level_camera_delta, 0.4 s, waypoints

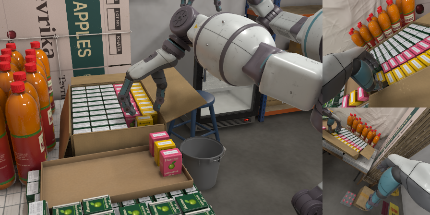R 170 196 1430, 0 100 0, -96 0 -26, 119, tips 21 -14 152, 30 130 154, 6 130 155. L -47 385 865, -2 100 -1, 97 2 26, 51, tips 22 -23 153, 34 -95 155, 9 -94 155. Base. Camera 622, 0 41 91, 100 0 0

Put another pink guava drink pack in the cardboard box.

R500500499t500500500 L565488354500497501501t500500500i500500500m500501499 B500500500
